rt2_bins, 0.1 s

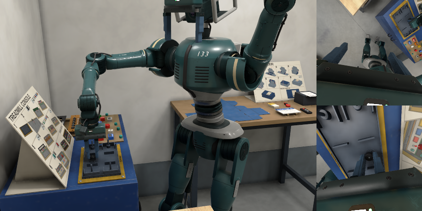R 520 -158 936, 0 0 -100, 82 -58 0, 21. L 379 172 1385, 0 0 -100, 0 -100 0, 110. Base. Camera 1129 798 1472, -68 -67 -30, -70 72 -2

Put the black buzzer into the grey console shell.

0 128 127 125 128 128 128 214 128 128 128 128 128 128 0 128 128 128
